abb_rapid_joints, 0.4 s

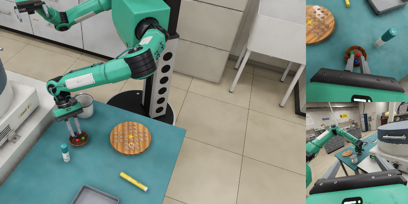R joints 57 20 -23 101 -75 74 -28, 577 -19 312, -5 99 -15, 100 5 -3, 110. L joints -56 129 35 102 83 -89 -39, 550 499 44, -10 58 -81, 99 14 -2, 20. Torso joints 548. Camera 659 1272 1001, -37 -60 -71, -89 44 9
T_ROB_R: MoveAbsJ [56.5,19.5,-22.8,101.1,-75.5,74.0,-28.2], vmax, fine, tool0;
T_ROB_R: g_MoveTo 110.0;
T_ROB_L: MoveAbsJ [-55.6,128.6,35.2,102.4,82.6,-88.6,-39.0], vmax, fine, tool0;
T_ROB_L: g_MoveTo 19.5;
Set_torso [547.6];

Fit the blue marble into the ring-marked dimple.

T_ROB_L: MoveAbsJ [-57.5,131.2,35.8,99.0,87.2,-91.4,-32.1], vmax, fine, tool0;
